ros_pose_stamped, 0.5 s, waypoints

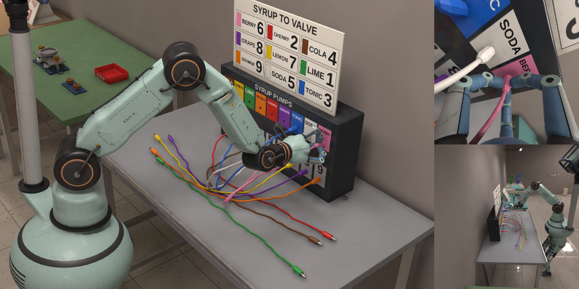R 658 -231 204, 98 0 -20, 10 -86 50, 11, tips 0 -14 131, 12 7 131, -12 6 131. Base. Camera -476 -1204 1101, 52 68 -52, 79 -61 0
pose: {position: {x: 0.6582, y: -0.2309, z: 0.2039}, orientation: {x: 0.747, y: 0.202, z: 0.611, w: 0.168}}
gripper: {position: 0.0114}
thumb: {thumb_x: 0.0000, thumb_y: -0.0137, thumb_z: 0.1308}
index: {index_x: 0.0124, index_y: 0.0073, index_z: 0.1308}
middle: {middle_x: -0.0116, middle_y: 0.0059, middle_z: 0.1307}
base: {forward: 0.0000, left: 0.0000, turn_left: 0.000}

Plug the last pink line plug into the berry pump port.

pose: {position: {x: 0.6570, y: -0.2310, z: 0.2025}, orientation: {x: 0.748, y: 0.203, z: 0.610, w: 0.168}}
gripper: {position: 0.0157}
thumb: {thumb_x: 0.0000, thumb_y: -0.0169, thumb_z: 0.1312}
index: {index_x: 0.0146, index_y: 0.0086, index_z: 0.1315}
middle: {middle_x: -0.0146, middle_y: 0.0072, middle_z: 0.1311}
